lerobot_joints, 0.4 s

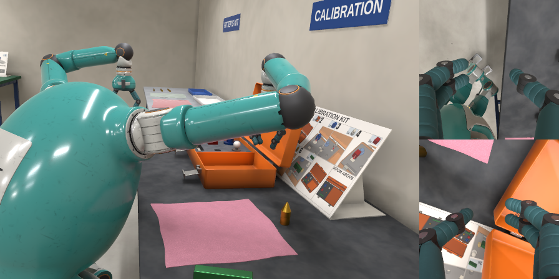R joints 124 102 -70 112 113 -103 -37, 431 -352 179, 0 1 -100, 18 98 1, 41, tips 0 -30 145, 12 29 146, -12 29 147. L joints 126 97 -64 126 -61 101 20, 381 268 181, 0 -1 -100, 74 -68 1, 53, tips 0 36 145, 12 -34 147, -12 -34 146. Torso joints 340. Base. Camera -490 -821 441, 78 58 -25, 61 -79 7
{"right_j1.pos": 123.9, "right_j2.pos": 101.9, "right_j3.pos": -69.8, "right_j4.pos": 112.4, "right_j5.pos": 112.7, "right_j6.pos": -102.6, "right_j7.pos": -37.4, "right_grip.pos": 33, "right_thumb_x.pos": 0.0, "right_thumb_y.pos": -29.6, "right_thumb_z.pos": 145.0, "right_index_x.pos": 11.5, "right_index_y.pos": 28.5, "right_index_z.pos": 146.4, "right_middle_x.pos": -11.5, "right_middle_y.pos": 28.7, "right_middle_z.pos": 146.7, "left_j1.pos": 125.7, "left_j2.pos": 96.6, "left_j3.pos": -64.1, "left_j4.pos": 126.1, "left_j5.pos": -61.0, "left_j6.pos": 101.3, "left_j7.pos": 20.1, "left_grip.pos": 42, "left_thumb_x.pos": 0.0, "left_thumb_y.pos": 35.7, "left_thumb_z.pos": 145.4, "left_index_x.pos": 11.5, "left_index_y.pos": -34.3, "left_index_z.pos": 146.6, "left_middle_x.pos": -11.5, "left_middle_y.pos": -34.3, "left_middle_z.pos": 146.5, "t1.pos": 339.8, "forward.pos": 0.0, "left.pos": 0.0, "turn_left.pos": 0.0}

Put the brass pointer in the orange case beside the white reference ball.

{"right_j1.pos": 123.9, "right_j2.pos": 101.9, "right_j3.pos": -69.8, "right_j4.pos": 112.6, "right_j5.pos": 112.7, "right_j6.pos": -102.6, "right_j7.pos": -37.3, "right_grip.pos": 33, "right_thumb_x.pos": 0.0, "right_thumb_y.pos": -29.4, "right_thumb_z.pos": 145.0, "right_index_x.pos": 11.5, "right_index_y.pos": 28.8, "right_index_z.pos": 146.3, "right_middle_x.pos": -11.5, "right_middle_y.pos": 28.9, "right_middle_z.pos": 146.4, "left_j1.pos": 125.7, "left_j2.pos": 96.7, "left_j3.pos": -64.2, "left_j4.pos": 126.1, "left_j5.pos": -61.0, "left_j6.pos": 101.3, "left_j7.pos": 19.9, "left_grip.pos": 43, "left_thumb_x.pos": 0.0, "left_thumb_y.pos": 35.5, "left_thumb_z.pos": 145.4, "left_index_x.pos": 11.5, "left_index_y.pos": -34.9, "left_index_z.pos": 146.7, "left_middle_x.pos": -11.5, "left_middle_y.pos": -35.1, "left_middle_z.pos": 146.5, "t1.pos": 339.8, "forward.pos": 3.9, "left.pos": 19.5, "turn_left.pos": -2.7}
